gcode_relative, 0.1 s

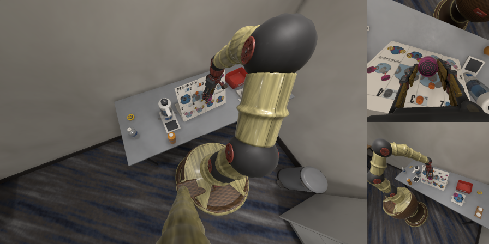R 500 -126 224, 0 0 -100, -51 86 0, 56. Base. Camera 34 178 935, 40 -10 -91, -25 -97 0

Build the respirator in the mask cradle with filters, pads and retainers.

G91 G1 X0.0 Y0.0 Z0.0 A0.0 B0.0 C0.0 S45.8
M100 (base) 3.5 -25.6 0.1
